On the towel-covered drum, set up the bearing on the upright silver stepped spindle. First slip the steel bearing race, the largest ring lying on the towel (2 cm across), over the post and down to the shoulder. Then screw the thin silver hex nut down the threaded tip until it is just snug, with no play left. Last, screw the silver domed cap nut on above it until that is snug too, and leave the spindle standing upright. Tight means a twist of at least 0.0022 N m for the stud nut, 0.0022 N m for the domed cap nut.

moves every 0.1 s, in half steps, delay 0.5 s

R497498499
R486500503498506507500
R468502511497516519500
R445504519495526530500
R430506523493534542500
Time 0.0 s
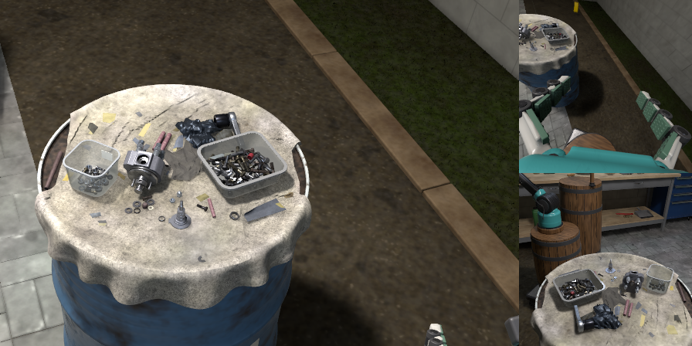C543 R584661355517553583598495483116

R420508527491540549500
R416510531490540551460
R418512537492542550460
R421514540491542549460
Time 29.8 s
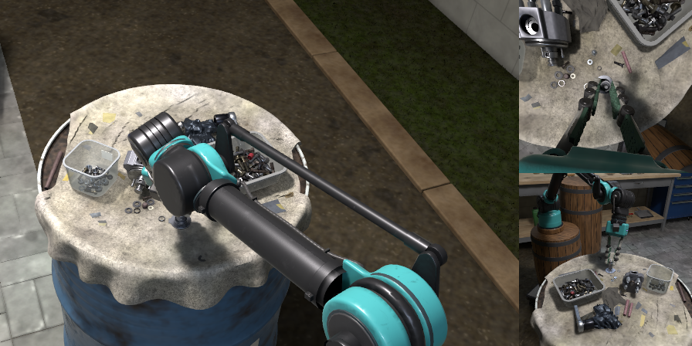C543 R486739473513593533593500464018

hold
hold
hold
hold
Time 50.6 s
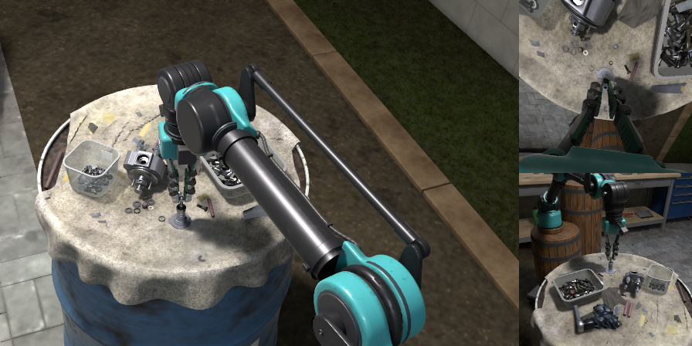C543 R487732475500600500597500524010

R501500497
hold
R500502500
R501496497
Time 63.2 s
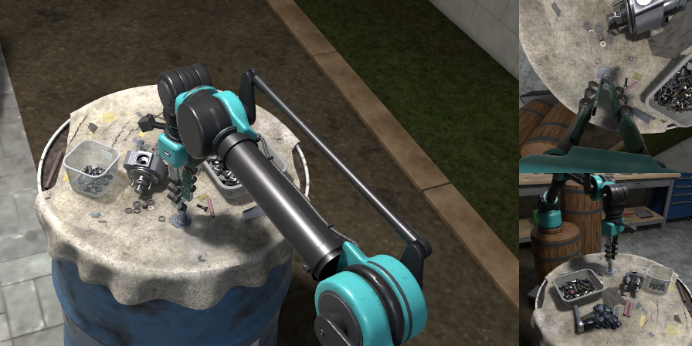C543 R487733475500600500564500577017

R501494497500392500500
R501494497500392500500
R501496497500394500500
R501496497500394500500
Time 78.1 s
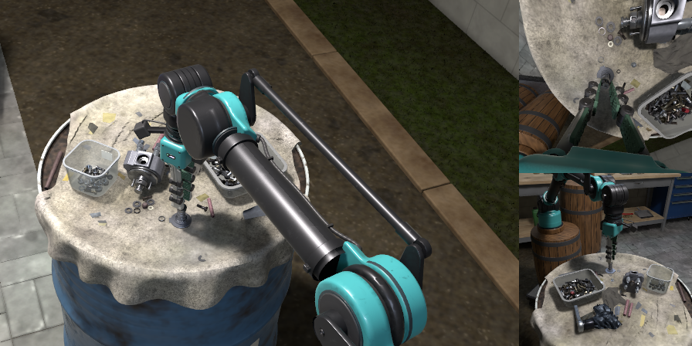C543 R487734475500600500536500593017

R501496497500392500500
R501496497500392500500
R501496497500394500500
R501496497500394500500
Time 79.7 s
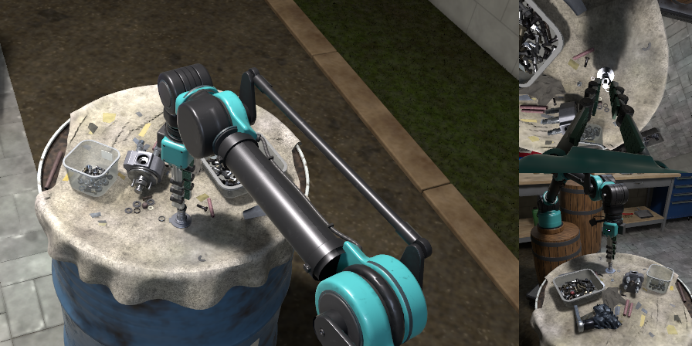C543 R487733475500600500471500404017

R502496499500394500500
R501496497500392500500
R501496497501416502500
R501496497501460502500
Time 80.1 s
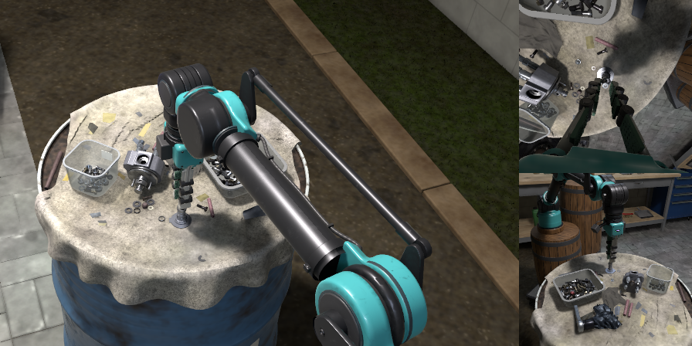C543 R487733475500600500549500413017

hold
hold
R501496497502500499491
hold
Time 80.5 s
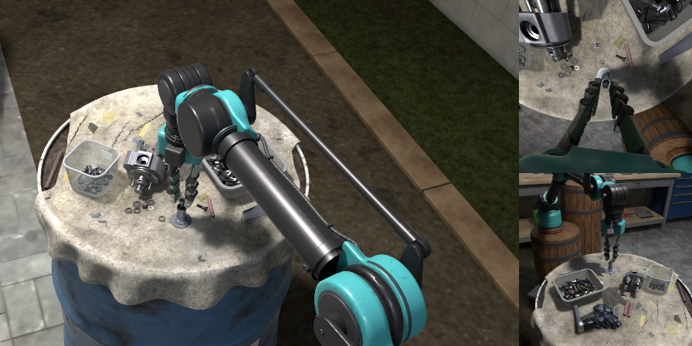C543 R487733475500600500596500473017

hold
hold
hold
hold
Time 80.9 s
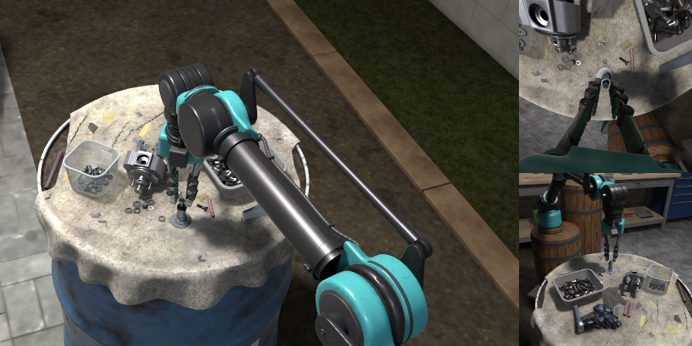C543 R487733475500600500598500483017

R501496497500508500500
R501498497500546500500
R501500497500584500500
R501500497500602500500
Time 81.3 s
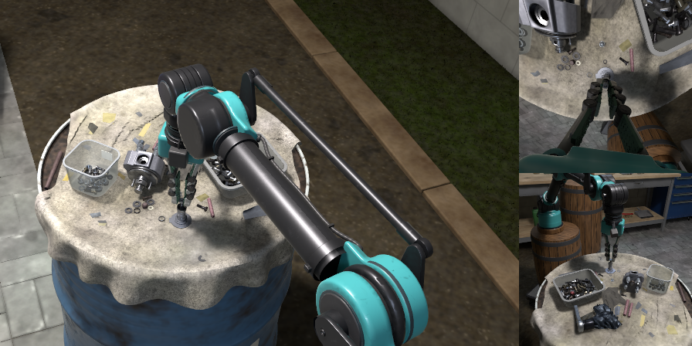C543 R487733475500600501599500483010

R501498497500606500500
R499498498500608500500
R500498500501608502500
R502498499501608502500
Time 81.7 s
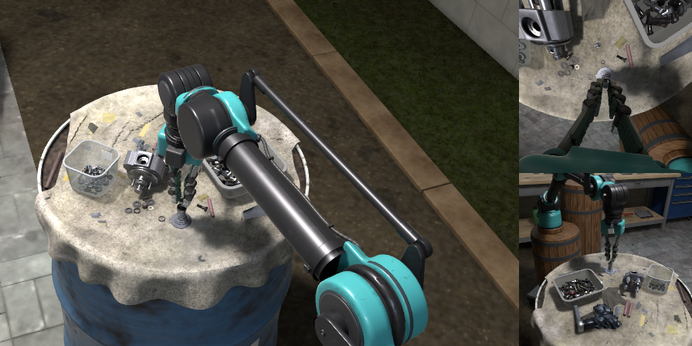C543 R487733475500600500592500461010

R501498497500608500500
R501498497500606500500
R501498497500606500500
R501498497501608502500
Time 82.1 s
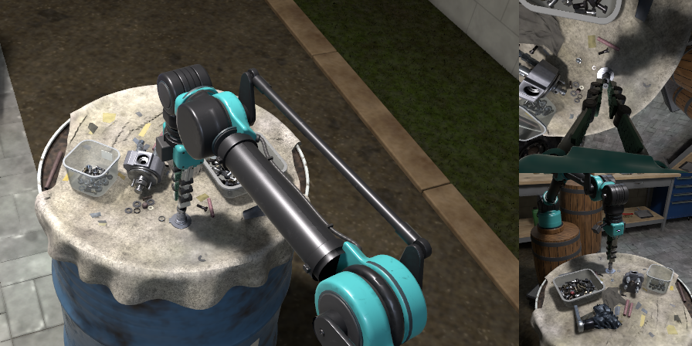C543 R487734475500600500536500407010

R501498497501608502500
R501498497500606500500
R502498499500606500500
R502498499501608502500
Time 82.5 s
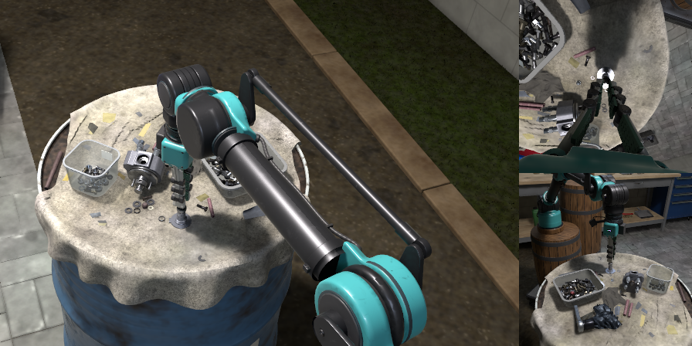C543 R487734475500600500458500409010

R501498497501608502500
R501498497500608500500
R501498497500606500500
R501498497501606502500
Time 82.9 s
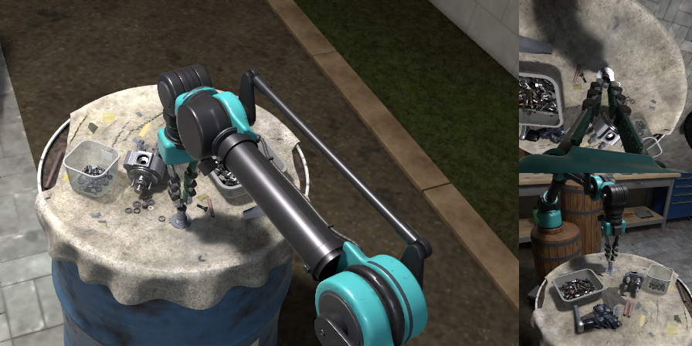C543 R487734475501600500405501468010

R501498497501608502500
R502498499500608500500
R500498500500606500500
R499498498501606502500
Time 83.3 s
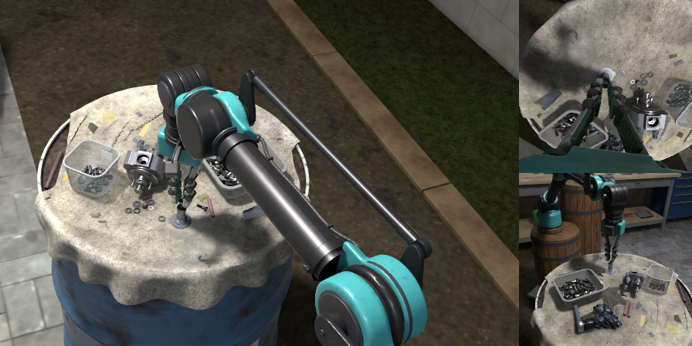C543 R487734475500600500411500546010

R501498497501608502500
R501498497500608500500
R501498497500600500500
R501498497500562500500
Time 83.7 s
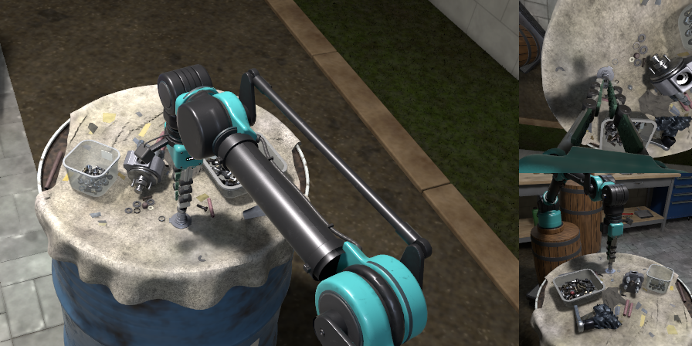C543 R487734475500600500472500596010

R501498497501522502500
hold
hold
R502498499500498500507
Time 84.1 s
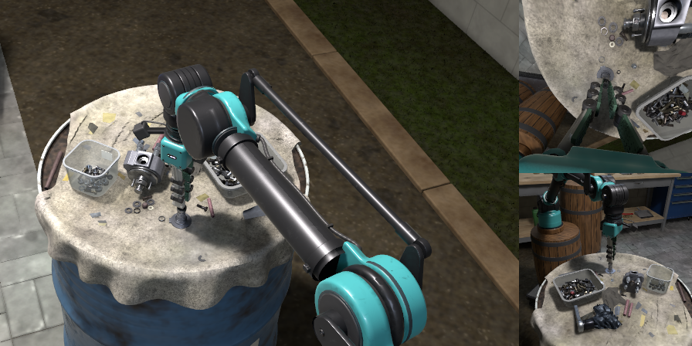C543 R487734475500600500549500587010

hold
R501498497
hold
hold
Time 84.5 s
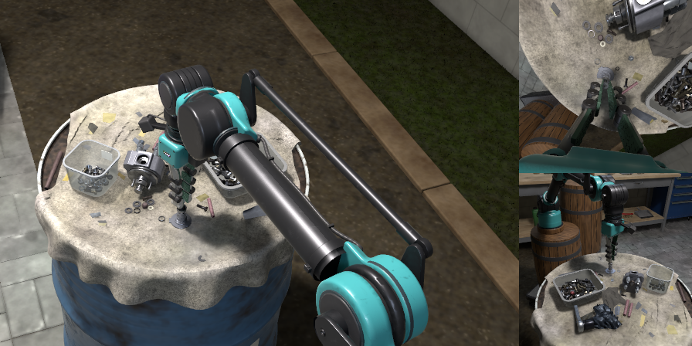C543 R487734475500600500565500576010

hold
R501496497500492500500
R501496497500456500500
R501494497500416500500
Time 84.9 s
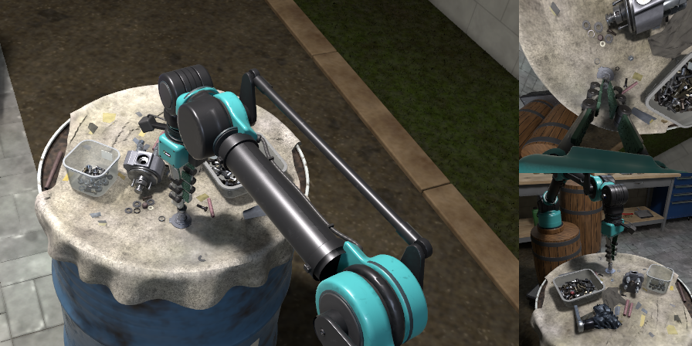C543 R487734475500600500565500576013

R501494497500396500500
R502496499500392500500
R502496499500392500500
R501494497502394499500
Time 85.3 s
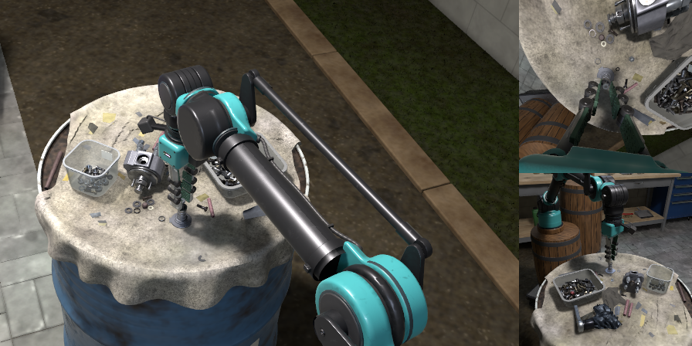C543 R487734475500600500559500581017

R501494497502394499500
R501496497500392500500
R501496497500392500500
R501496497500394500500
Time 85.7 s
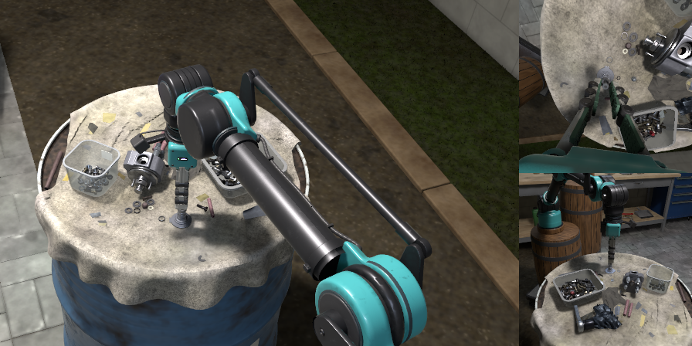C543 R487734475500600500487500599017

R501496497500394500500
R501496497500392500500
R501496497500392500500
R501496497500394500500
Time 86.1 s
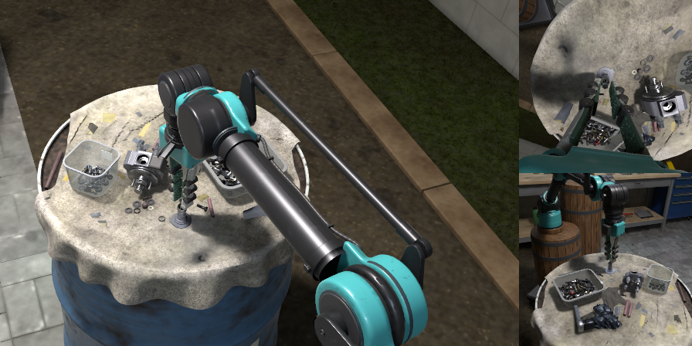C543 R487734475500600500419500559017

R502496499502394499500
R502496499502392499500
R501496497500392500500
R501496497500394500500
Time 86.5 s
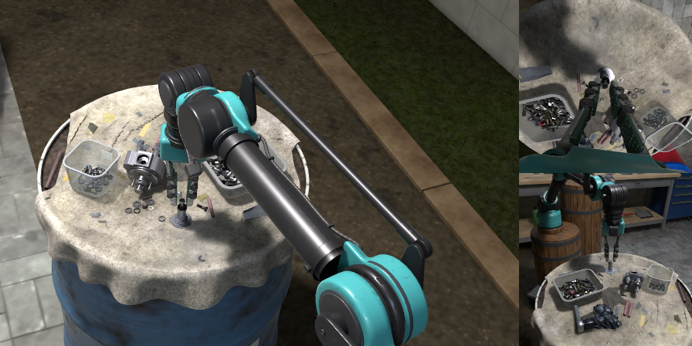C543 R487734475500600500401500483017

R501496497500394500500
R501496497502392499500
R501496497502392499500
R501496497500392500500
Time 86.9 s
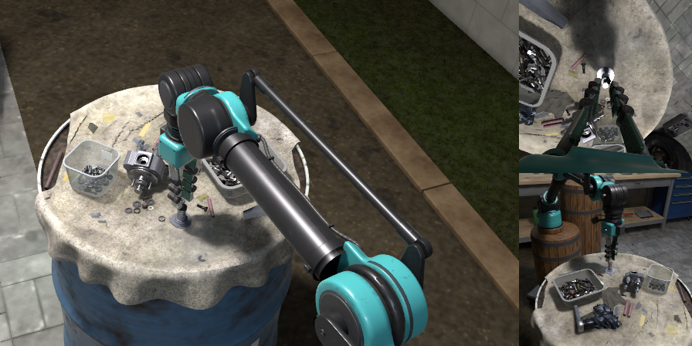C543 R487733475500600500444500417017

R501496497500394500500
R501496497500394500500
R501496497500392500500
R501496497500400500500
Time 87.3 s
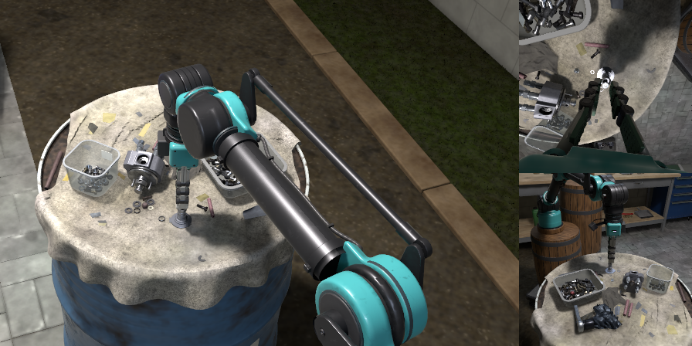C543 R487733475500600500521500402017

R501496497500438500500
R501496497500478500500
hold
hold
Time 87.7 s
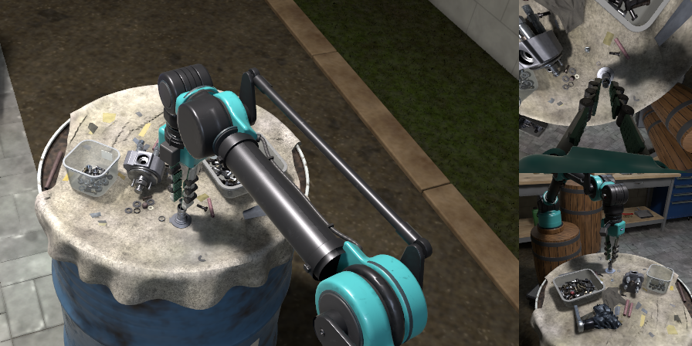C543 R487733475500600500585500447017

R502496499502500499491
hold
hold
hold
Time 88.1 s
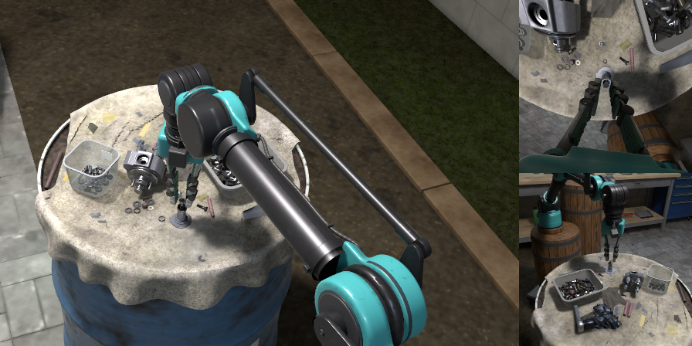C543 R487733475500600500599500483017

hold
hold
R501496497501508502500
R501498497501544502500
R501500497500584500497
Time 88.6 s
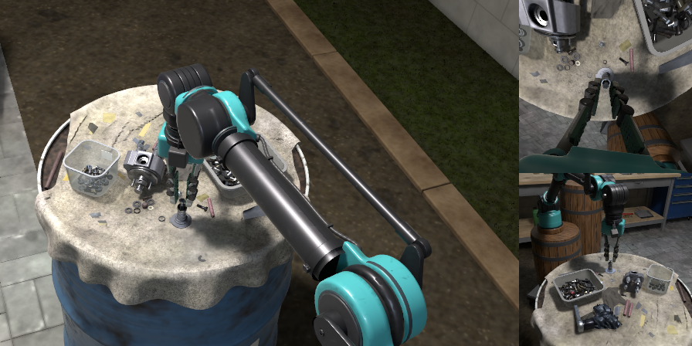C543 R487733475500600500599500483017

R501500497500604500500
R501498497500608500500
R501498497500608500500
R499498498501606502500
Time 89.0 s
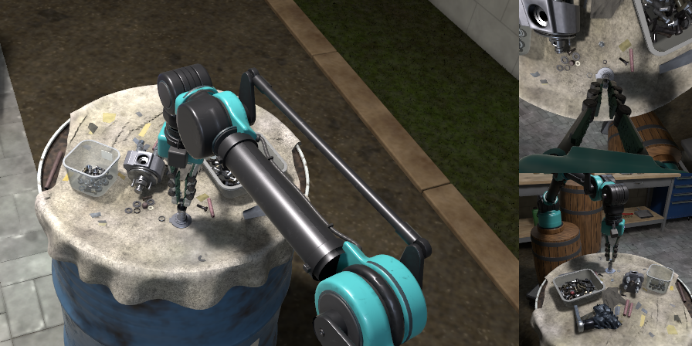C543 R487733475500600500598500481010

R499498498501606502500
R501498497498608501500
R501498497498608501500
R501500497500608500500
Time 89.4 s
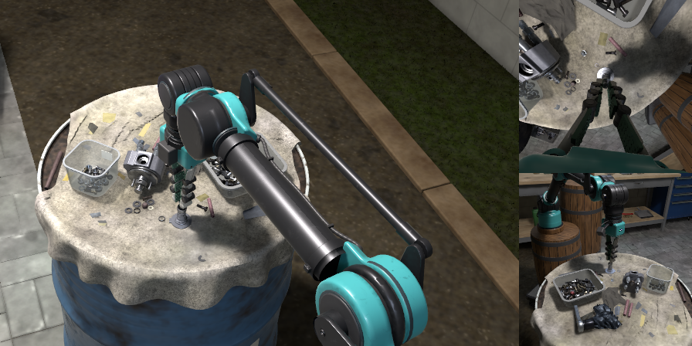C543 R487734475500600500562500422010

R501498497500606500500
R501498497501606502500
R502500499501608502500
R501498497500608500500
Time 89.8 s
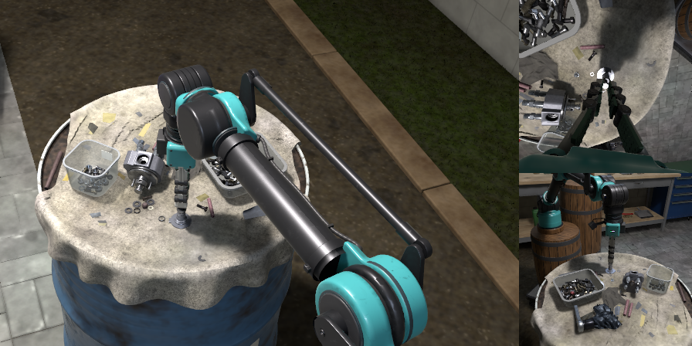C543 R487734475500600500486500401010

R499498498500606500500
R499498498500606500500
R502498499501608502500
R502498499501608502500
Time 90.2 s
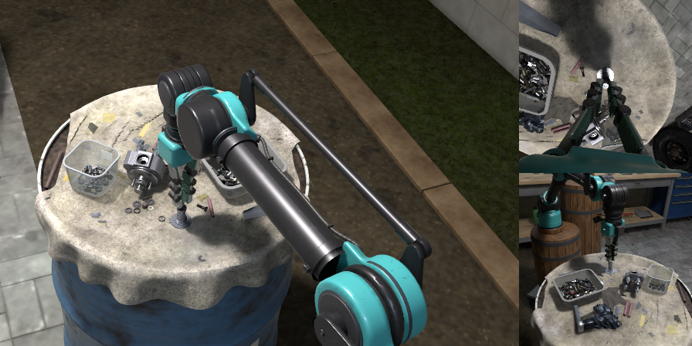C543 R487734475500600500419500441010

R501498497500608500500
R501498497500606500500
R501498497500606500500
R502498499501608502500
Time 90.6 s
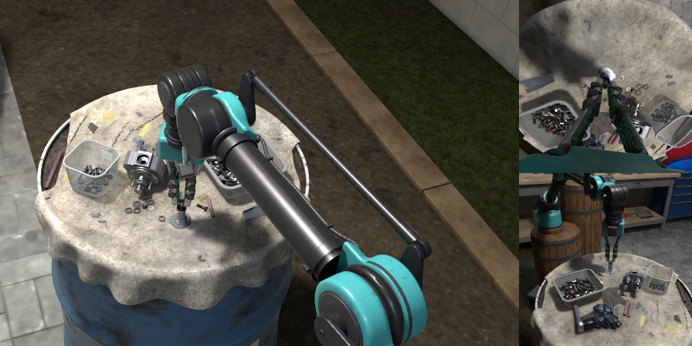C543 R487734475500600500402500517010

R502498499501608502500
R501498497500606500500
R501498497500606500500
R501498497500600500500
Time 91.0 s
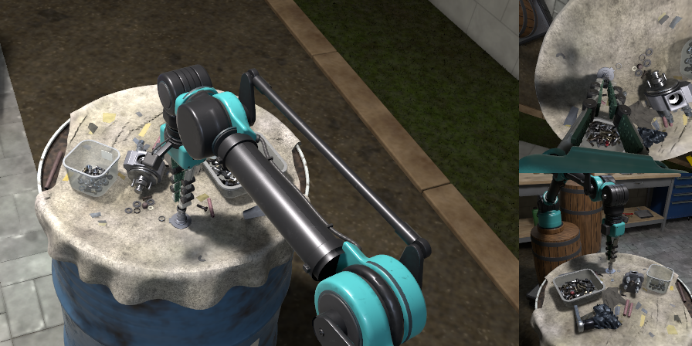C543 R487734475500600500444500583010

R502498499500564500500
hold
hold
hold
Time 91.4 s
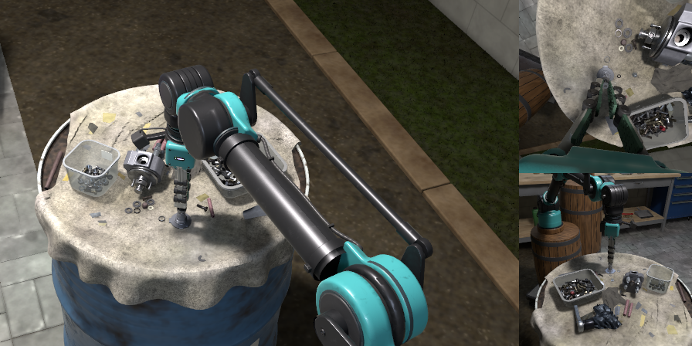C543 R487734475500600500521500598010

R501498497502500499507
hold
R501498497500498500500
hold
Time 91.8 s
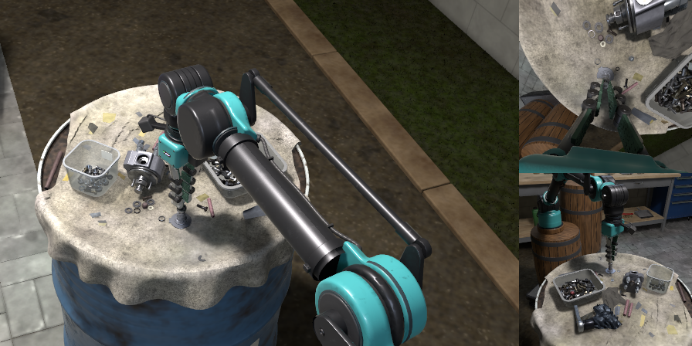C543 R487734475500600500565500576010

hold
hold
R501496497500476500500
R501496497500432500500
